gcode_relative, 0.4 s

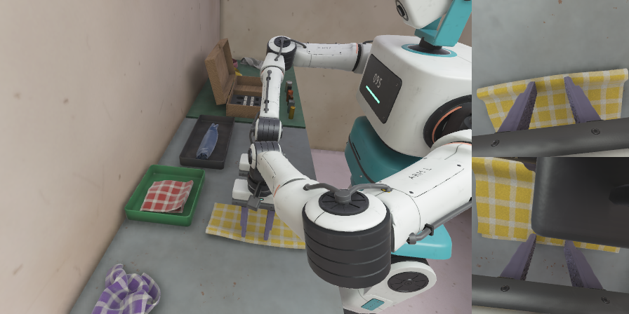R 380 40 36, 0 0 -100, 100 -3 0, 50. L 385 152 36, 0 0 -100, 100 -3 0, 50. Base. Camera 408 623 624, 7 -81 -58, -99 -12 4

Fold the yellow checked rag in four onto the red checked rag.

T1 G91 G1 X0.2 Y1.0 Z-17.1 A-0.1 B0.2 C-0.3 S49.6
T2 G91 G1 X0.5 Y0.1 Z-19.2 A0.0 B0.1 C-0.5 S49.6
